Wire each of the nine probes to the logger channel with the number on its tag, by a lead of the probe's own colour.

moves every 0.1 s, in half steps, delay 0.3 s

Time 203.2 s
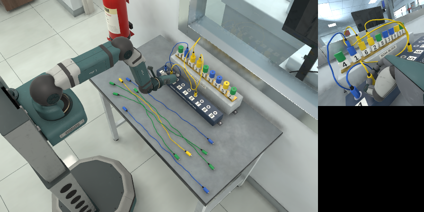C556 R518819523516545588598500482002t519535606i519558608m506545563e461714465

hold
R496522500
hold
R496520500
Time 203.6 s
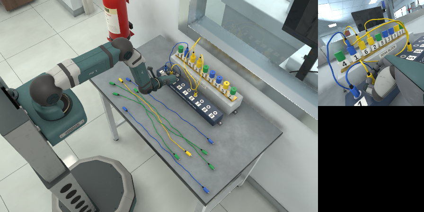C556 R518820523516544588598500482002t521535605i519559608m506545563e461715465

R499508498
R501498497t500517490i503483489
R501496497t500506497i501493497
R501496497500500500500t500499500i500501500
Rt501496500i501503499
Rt501495500i500505499
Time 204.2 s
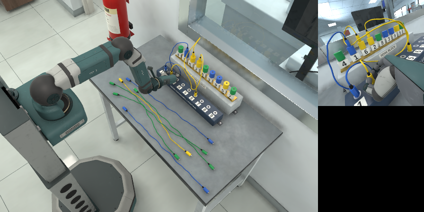C556 R518820523516545588598500482001t521535606i519558608m506545563e461714465

R500500500t499493502i499507499m500499505
Rt498496501i499505500m500498507
Rt497498500i499502500m500499509
R498498496i499501500
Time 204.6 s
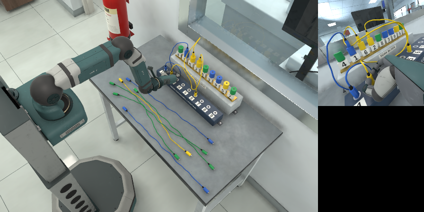C556 R518819523516545588598500482006t521532606i519561608m506545563e461714464

R496484478500502500500m500501504
R494466456500506500500t499500500
R491438444500506500500m500500502
R486418444498506501500
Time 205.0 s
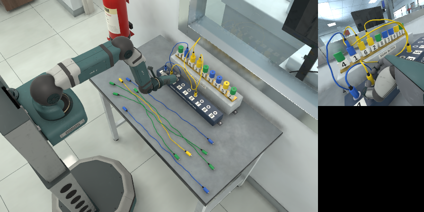C556 R518819522516545588598500482012t518528606i518566608m506543572e461713464

R472422442487500500500
R454440442474494497500
R443464448467490496500
R441482456465486497500
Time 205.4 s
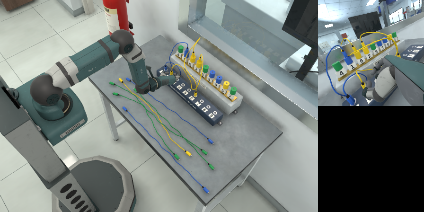C556 R516808512520546586597501477012t517528606i517567608m506543574e463700461

R440496463465484497500
R440502464466482499500
R439508465466480499500
R437512462466478499500
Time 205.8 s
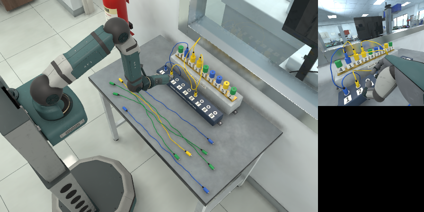C556 R505799500516563576599494484012t517528606i517567608m506543574e460683457

R434518461466478499500
R431526458467478501500
R427534455469476500500
R424544453469476500500
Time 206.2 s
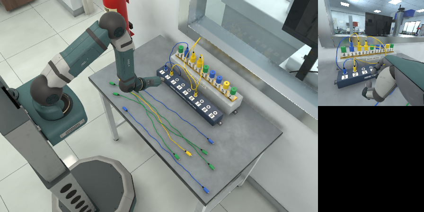C556 R492801491508580560600491500012t517528606i517567608m506543574e458676455

R424552453471476501500
R424558453474476502500
R424562453477478502500
R426564454479478502500
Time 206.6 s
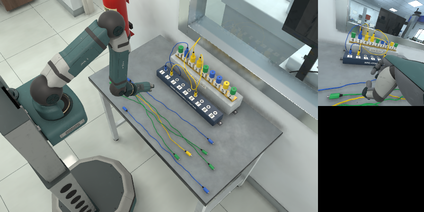C556 R479807482501590543598491516012t517528606i517567608m506543574e457677456

R437558462483482502500
R450546471487486502500
R472526485494492501500
R490510494
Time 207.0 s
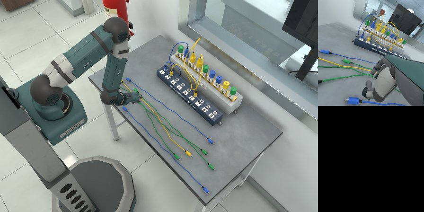C556 R461822470494597523593497536012t517528606i517567608m506543574e460688461

hold
R500500500500500500500
R501502502500498500500
R497516508497492499500
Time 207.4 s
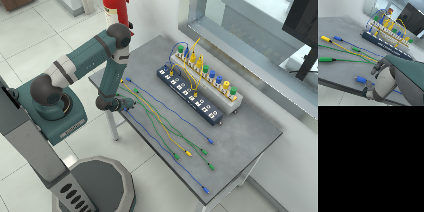C556 R454828465492598517591500542012t517528606i517567608m506543574e460696463

R494532514495486498500
R494538510495488498500
R498532505
R500520500
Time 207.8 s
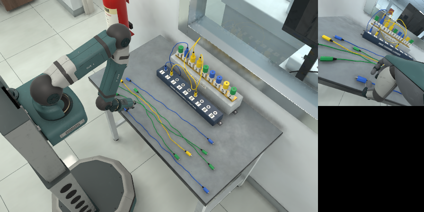C556 R454829466492598516590500544012t517528606i517567608m506543574e460697464

hold
hold
Rt500505500i500495500
hold
